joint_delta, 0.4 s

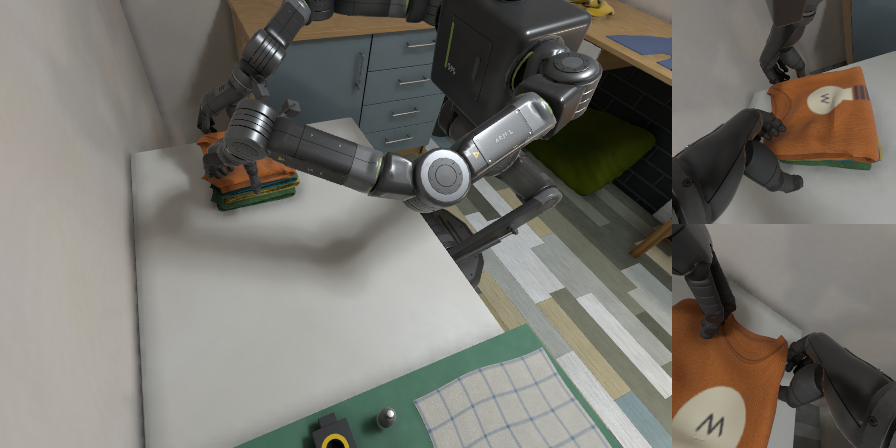R joints 98 20 -95 76 53 -70 70, 672 -84 836, 4 -4 -100, 99 -10 5, 27, tips 15 26 125, 21 68 125, 4 68 125, -12 68 121, -28 71 110. L joints 81 19 -54 56 82 -75 -30, 655 80 845, -9 -6 -99, -51 86 -1, 75, tips 15 -2 125, 21 -92 125, 4 -92 125, -13 -92 121, -28 -93 108. Torso joints 188. Base. Camera 684 651 1364, -27 -58 -77, -94 33 7

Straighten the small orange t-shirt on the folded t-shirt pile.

R496498507497502506504501t501500500i500500500m500500500r500500500l500500500 L498505502502501498497499t500500500i500501500r500500500l500500500 B500500500
